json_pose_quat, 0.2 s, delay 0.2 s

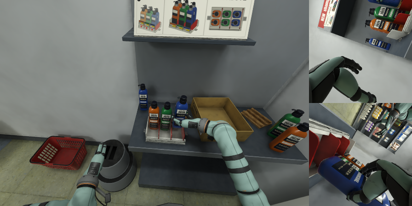R 489 -233 985, 96 3 -27, -4 100 -1, 50, tips 14 9 105, 17 72 105, 4 72 105. L 393 160 917, 74 15 -66, -66 36 -66, 65, tips 12 0 104, 18 -78 105, 3 -78 105. Base. Head -11 38. Camera 113 -17 1437, 73 -15 -67, -19 -98 1
{"right": {"position": [0.489, -0.233, 0.985], "rotation": [0.602, -0.017, 0.798, 0.006], "gripper": 0.050, "thumb": [0.014, 0.009, 0.105], "index": [0.017, 0.072, 0.105], "middle": [0.004, 0.072, 0.105]}, "left": {"position": [0.393, 0.160, 0.917], "rotation": [0.375, -0.539, 0.734, -0.173], "gripper": 0.065, "thumb": [0.012, 0.000, 0.104], "index": [0.018, -0.078, 0.105], "middle": [0.003, -0.078, 0.105]}, "base": [0.000, 0.000, 0.000], "head": [-0.196, 0.660]}

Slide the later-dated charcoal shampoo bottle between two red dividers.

{"right": {"position": [0.512, -0.242, 0.948], "rotation": [0.597, -0.019, 0.802, 0.004], "gripper": 0.035, "thumb": [0.015, 0.051, 0.090], "index": [0.017, 0.043, 0.099], "middle": [0.003, 0.056, 0.101]}, "left": {"index": [0.017, -0.078, 0.105]}}
